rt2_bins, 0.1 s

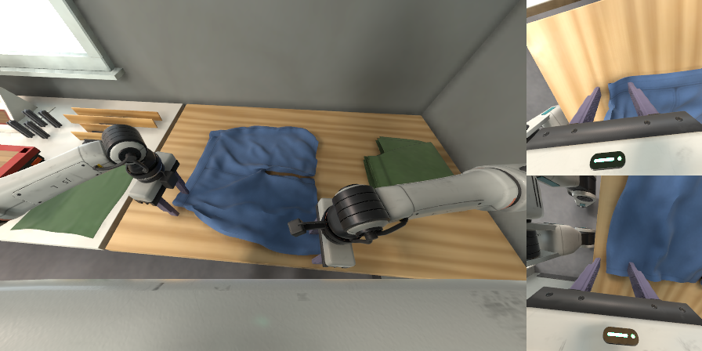R 259 -143 822, 3 0 -100, 100 -5 3, 65. L 393 265 822, 3 0 -100, 98 -19 3, 65. Base. Head 0 55. Camera 142 0 1324, 57 0 -82, 0 -100 0

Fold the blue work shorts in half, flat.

0 128 128 126 128 128 128 126 128 128 126 128 128 128 126 128 128 128 128 128
